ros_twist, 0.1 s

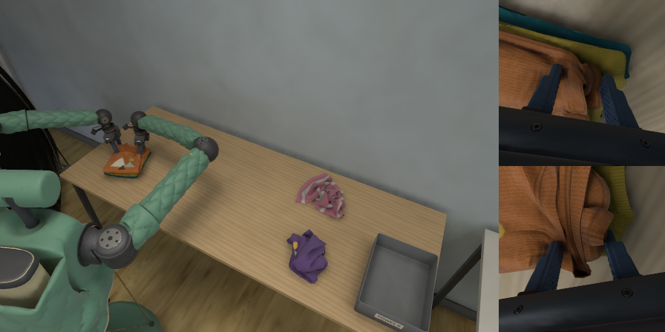R 836 -45 65, -3 14 -99, 99 11 -2, 47. L 835 92 64, -4 -14 -99, 100 4 -4, 45. Base. Camera -534 -767 1332, 71 6 -70, 9 -100 1

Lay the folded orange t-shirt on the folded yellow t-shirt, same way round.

right_twist: {linear: {x: 0.011, y: 0.000, z: 0.002}, angular: {x: 0.00, y: 0.00, z: 0.00}}
right_gripper: {position: 0.054}
left_twist: {linear: {x: 0.011, y: 0.003, z: 0.007}, angular: {x: 0.00, y: 0.00, z: 0.00}}
left_gripper: {position: 0.050}
cmd_vel: {linear: {x: 0.000, y: 0.000}, angular: {z: 0.00}}
